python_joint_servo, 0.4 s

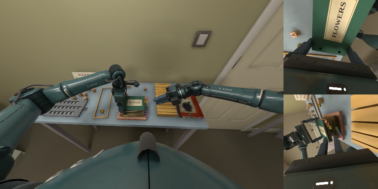R joints 79 47 -103 93 -31 40 3, 464 -66 955, -2 87 -49, -1 -49 -87, 20. L joints 67 33 -75 98 -108 95 153, 460 130 929, 0 0 -100, -100 -3 0, 107. Torso joints 442. Base. Head 3 46. Camera 110 4 1371, 70 3 -72, 5 -100 0
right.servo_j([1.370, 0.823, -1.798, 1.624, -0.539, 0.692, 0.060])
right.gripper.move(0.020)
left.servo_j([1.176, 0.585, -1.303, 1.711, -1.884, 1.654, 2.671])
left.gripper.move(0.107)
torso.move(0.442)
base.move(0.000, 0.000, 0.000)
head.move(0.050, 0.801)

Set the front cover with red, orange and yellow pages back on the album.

left.servo_j([1.160, 0.584, -1.312, 1.702, -1.900, 1.635, 2.665])
left.gripper.move(0.093)
head.move(0.048, 0.800)
